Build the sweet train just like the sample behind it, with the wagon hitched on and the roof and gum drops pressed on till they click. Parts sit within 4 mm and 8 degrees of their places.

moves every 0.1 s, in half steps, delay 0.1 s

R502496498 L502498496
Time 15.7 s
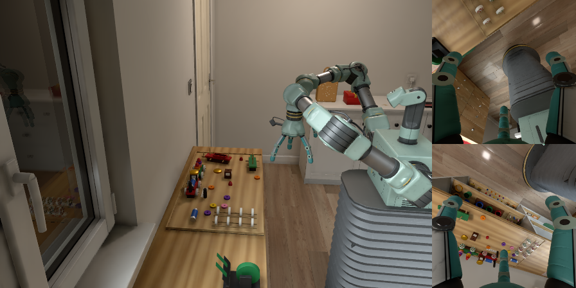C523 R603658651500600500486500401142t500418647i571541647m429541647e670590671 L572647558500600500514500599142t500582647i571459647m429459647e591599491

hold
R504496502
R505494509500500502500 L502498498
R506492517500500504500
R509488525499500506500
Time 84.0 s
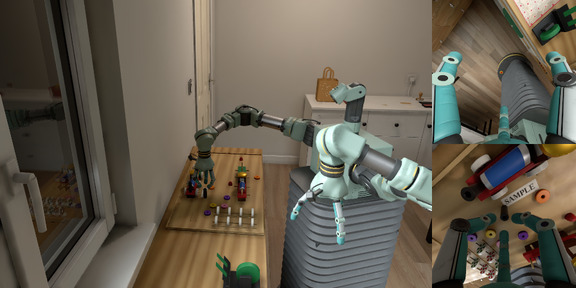C523 R485713617500600500593500537031t500477646i520512646m480512647e536641665 L572647448500600500405500530142t500582647i571459647m429459647e634614427

R502516502498498500500
R502534502
R504544502
R502540502t500503500i497499500m503498500
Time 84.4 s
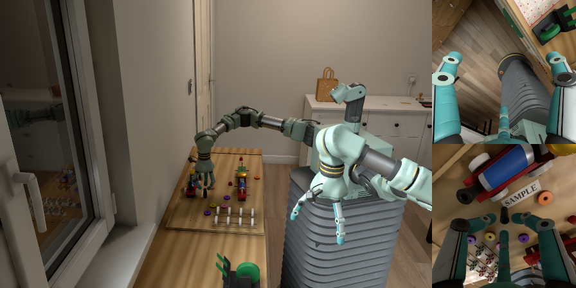C523 R485717618500600500593500538031t500477646i520512646m480512647e535642665 L572647448500600500405500530142t500582647i571459647m429459647e634614427

R502526500t500511500i491495500m509494500
R502512500t500503499i496498499m504497498
Rt500501500i499499500m502499500
Rt500504500i497498500m504498500
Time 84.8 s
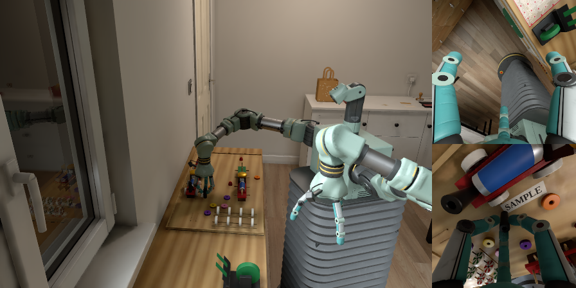C523 R485722618500600499593500538019t500482646i515509646m485508646e535645665 L572647448500600500405500530142t500582647i571459647m429459647e634614427

Rt500503501i497498501m503499501
R502494502t500504500m504498500
R504472500i498499499m503498499
R510448499500504500500t500506497i493496496m508495496
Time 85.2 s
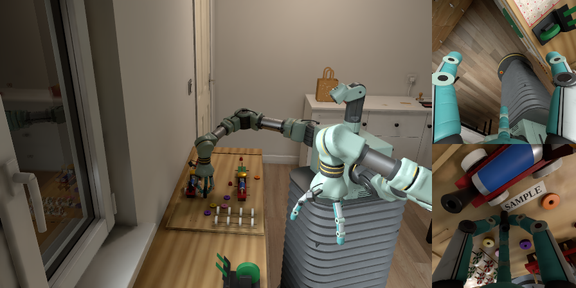C523 R485721618500600499593500538015t500485647i514508647m487508647e535645665 L572647448500600500405500530142t500582647i571459647m429459647e634614427

R541434493500514500500t500509495i488493492m513493492
R576436487500528500500t500510494i487493492m514492491
R607444483500538500500t500509495m513493492e533472542
R622450479500542500500m512494493e533476540
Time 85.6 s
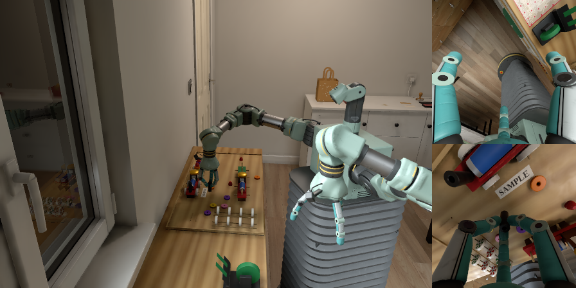C523 R493711616500600499596500528012t500486646i513507646m488506646e538641668 L572647448500600500405500530142t500582647i571459647m429459647e634614427

R628454478500544500500i488493493
R628454478500544498500
R624456477500544498500
R618462478500542498500
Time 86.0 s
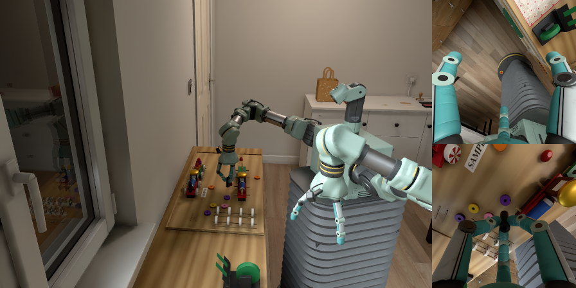C523 R515703612499600500600501501012t500486645i513507646m488506646e544637676 L572647448500600500405500530142t500582647i571459647m429459647e634614427

R587494485500530498500
R549524492500518498500
R518532498
R506518501498502498500
